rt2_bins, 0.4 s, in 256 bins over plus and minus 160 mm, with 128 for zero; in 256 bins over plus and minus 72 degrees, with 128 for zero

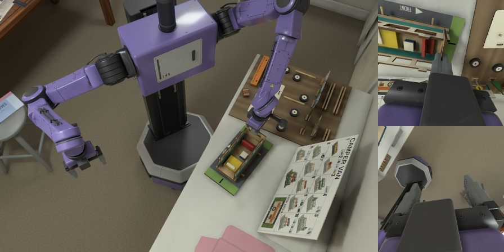R 330 -460 230, 0 0 -100, 0 -100 0, 94. L 444 175 123, 0 0 -100, -39 92 0, 3. Base. Camera 900 -333 1298, -45 21 -87, 46 89 -3

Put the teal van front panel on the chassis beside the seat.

0 128 128 128 128 128 128 0 128 128 117 128 128 128 255 128 128 128
